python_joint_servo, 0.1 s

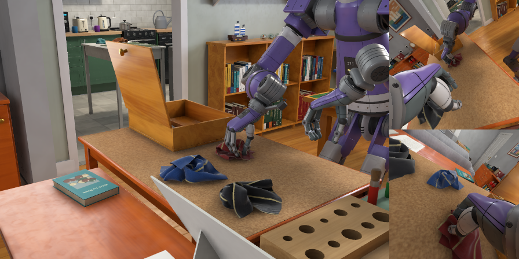R joints 57 19 -60 98 2 -91 76, 502 -49 804, 0 1 -100, 94 -33 0, 8, tips 15 34 125, 21 59 125, 4 56 125, -13 57 121. L joints 55 52 -27 99 89 -82 -53, 457 230 923, 0 0 -100, -18 98 0, 31, tips 15 -24 125, 21 -70 125, 4 -70 125, -13 -70 122. Torso joints 455. Base. Camera 1264 825 1239, -53 -79 -30, -83 56 -1
right.servo_j([0.995, 0.329, -1.044, 1.711, 0.039, -1.582, 1.333])
right.gripper.move(0.008)
right.move_thumb(0.015, 0.034, 0.125)
right.move_index(0.021, 0.059, 0.125)
right.move_middle(0.004, 0.056, 0.125)
right.move_ring(-0.013, 0.057, 0.121)
left.servo_j([0.958, 0.907, -0.470, 1.736, 1.558, -1.437, -0.927])
left.gripper.move(0.031)
left.move_thumb(0.015, -0.024, 0.125)
left.move_index(0.021, -0.070, 0.125)
left.move_middle(0.004, -0.070, 0.125)
left.move_ring(-0.013, -0.070, 0.122)
torso.move(0.455)
base.move(0.000, 0.000, 0.000)

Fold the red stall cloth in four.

right.gripper.move(0.000)
right.move_thumb(0.015, 0.039, 0.125)
right.move_index(0.021, 0.054, 0.125)
right.move_middle(0.004, 0.051, 0.125)
right.move_ring(-0.013, 0.052, 0.121)
left.gripper.move(0.032)
left.move_index(0.021, -0.070, 0.126)
left.move_middle(0.004, -0.070, 0.126)
